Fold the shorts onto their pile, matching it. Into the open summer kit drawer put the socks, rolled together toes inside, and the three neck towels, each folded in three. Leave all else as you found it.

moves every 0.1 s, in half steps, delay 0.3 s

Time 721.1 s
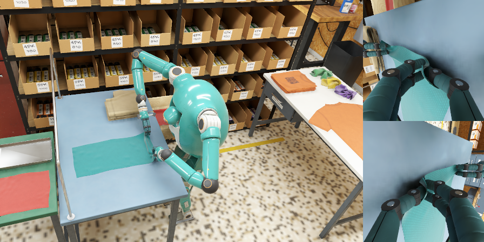C541 R477861632524567430527426438000t500498645i512508648m488505648e454769725 L494861587471567568522574436000t500506645i512495648m488496646e569820500

R513502505 L511502504
R514502503 L511500504500502500500
R512502502 L512500502
R507502503 L508502501
hold
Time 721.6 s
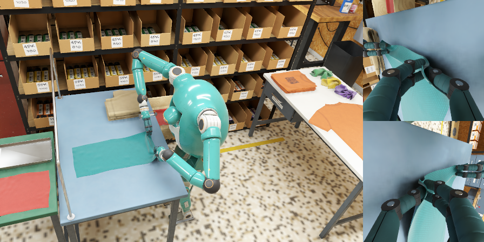C541 R480861633524567430526426438000t500498645i512508648m488505648e454769725 L497861588471567569521574437000t500506645i512495648m488496646e571820500

hold
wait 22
R500498500t500523486i500478489m500480489 L500498500t500478487i500522488m500516491
R501498503t500509493i500490494m500492494 L502498501t500491494i500509494m500505496
R501498503t500490499i500505498m500508498 L503496499t500508500i500492498m500490500
R501498503t500482500i500512499m500515499 Lt500515501i500485499m500484501
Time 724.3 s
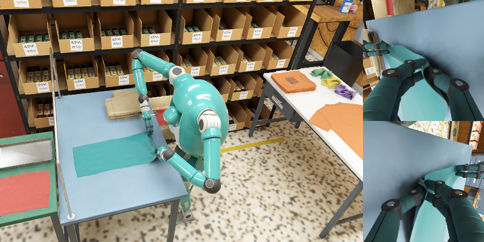C541 R481862633525567430526426438000t500498645i512508648m488505648e454769725 L498862588471567569521574436000t500506645i512495648m488496646e572820500

R499496502502500501500t500480501i500514500m500516500 L503498499498498499500t500517501i500484499m500483501
R501496503t500486502i500511501m500512501 L503498499t500512501
R501498503t500495500i500504500m500504500 L503496499t500504500i500495500m500495500
R501498503 L503496499m500499500
R499498502t500501500i500499500m500499500 Lm500501500
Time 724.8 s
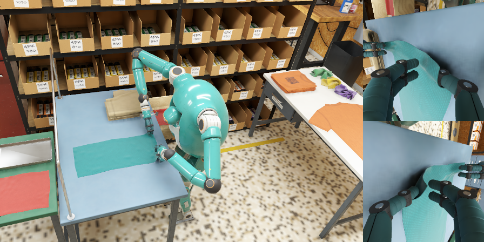C541 R481861634524568430527426438021t500480645i512518646m488518646e454768725 L499861588471568568522574436020t500520645i512482646m488482646e572819499

hold
Li500501500
hold
R499500504 L501500496
R493500519504500500500 L507500481497500497500
R489498534506500500500 L515500465496500494500
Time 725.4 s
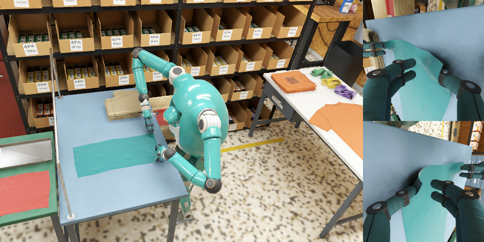C541 R482860634524568431526426438025t500479645i512520647m488520646e454767725 L499860588471568568522574436025t500522645i512480646m488480646e572819499

R485494535501500503500 L517496461494500493500
R482492530495498507500 L511492466491500495500
R476486519486498510500 L503488475489502494500
R472480506478498513500 L497484484489502494500
R469478503475496516500 L494480487488500493500
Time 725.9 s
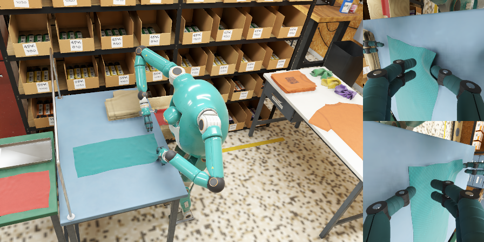C541 R479860641523569432527428436025t500479646i512520647m488520646e459765731 L502860581474571565525570433024t500521645i512480646m488480646e575813496

R468476501472496517500 L495480485486500492500
R468476501470496517500 L493480485486500492500
R466476500470498517500e529522524 L492480486486498492500
R473480498488506510500 L491484490488494493500
R483488494508514501500 L485490494489488494500
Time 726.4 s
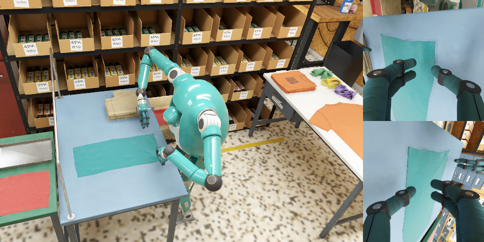C541 R470853643517554418541420456024t500479646i512520647m488520646e475775747 L501855576479580556529559425024t500521645i512480646m488480646e569806493

R492494493517516496500 L484492496492484493500
R494498493517516494500 L488496498494486493500
R495496496515514495500 L488496498493488495500
R496496494515512495500 L490496498495490496500
R495498496513512494500 L492496499495490496500
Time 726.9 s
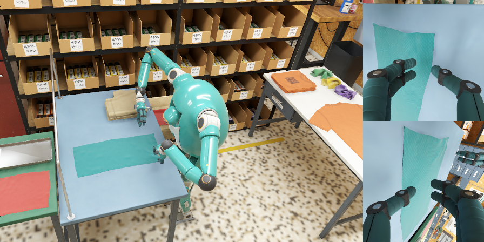C541 R465850642508558419537422449024t500479646i512520647m488520646e474770746 L498852574479586546540550423024t500521645i512480646m488480646e562807493

R496496494512512496500 L492498499495490496500
R497498497512510496500 L492498499495492496500
R495498496513510494500 L490498498495492496500
R493498497515512495500 L488496498495490496500
R493496497517514496500e475456454 L488496498495488496500
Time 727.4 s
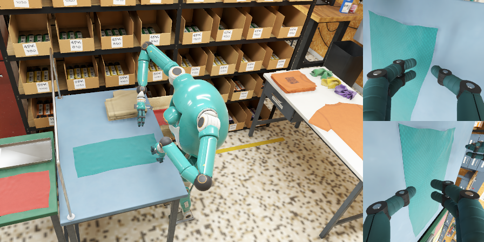C541 R464849640502565424528427438024t500479646i512520647m488520646e468761740 L496851573479589540548546425024t500521645i512480646m488480646e558808494

R493496497517516496500e483466466 L488496498494486493500
R493498495520518493500e482474463 L486496497494486493500
R492496493522518491500e479468454 L484494496492484493500
R492498493525520490500e476464444 L484496496490482492500
R490496492524522492500e478460438 L482492497490482492500
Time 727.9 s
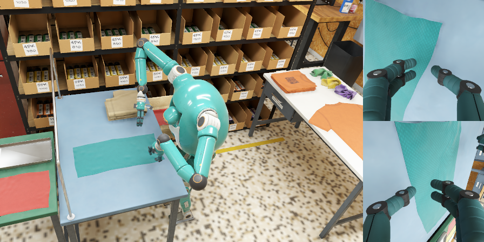C541 R462849640496575434516435426024t500479646i512520647m488520646e461750729 L493850573479592534558539429024t500521645i512480646m488480646e552809495

R492496493524522492500e481458433 L482494497490482492500
R490494492525522490500e485456426 L482494497492482493500
R490496492525522490500e488456419 L482496497492482493500
R490496492524522492500e493456416 L482494496490480492500
R490496492524522492500e499456418 L482494496490480492500
